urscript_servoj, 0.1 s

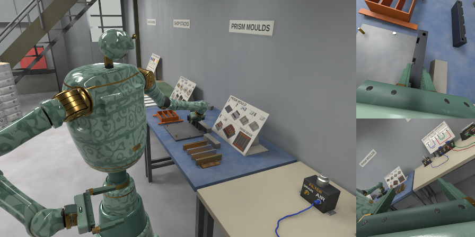R joints -54 65 19 107 -19 58 -121, 314 -348 240, 60 80 -7, 72 -58 -39, 110. L joints -8 45 31 61 41 -105 -46, 121 762 63, -45 39 -80, 66 75 0, 24. Torso joints 474. Base. Camera 775 -803 807, -42 82 -39, 89 45 0
servoj([-0.9426, 1.1384, 0.3386, 1.8749, -0.3297, 1.0053, -2.1188]) # right
rq_move(0) # right
servoj([-0.1454, 0.7934, 0.5475, 1.0632, 0.7204, -1.8355, -0.8100]) # left
rq_move(200) # left
set_torso([0.474])
set_base([0.000, 0.000, 0.0000])

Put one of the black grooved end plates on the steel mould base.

servoj([-0.9397, 1.1383, 0.3353, 1.8685, -0.3308, 1.0123, -2.1219]) # right
servoj([-0.1419, 0.7887, 0.5418, 1.0641, 0.7143, -1.8348, -0.8041]) # left
rq_move(255) # left
